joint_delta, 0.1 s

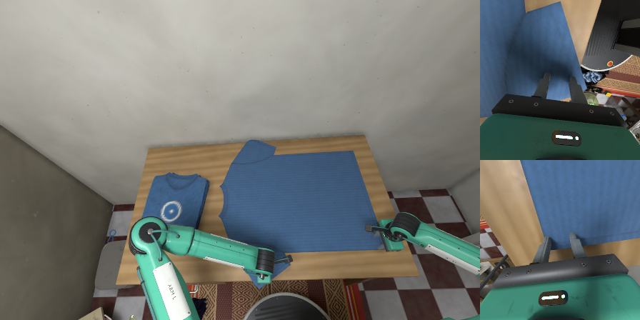R joints 110 90 -126 130 -101 78 -41, 376 -428 14, 0 0 -100, 99 -14 0, 39. L joints 104 22 -120 133 -98 64 11, 350 67 14, 0 1 -100, -99 15 0, 39. Torso joints 547. Base. Camera 218 98 1049, 55 -2 -84, -16 -98 -8

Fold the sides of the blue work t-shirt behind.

R499499499499501498500500 L498499498498497499500500
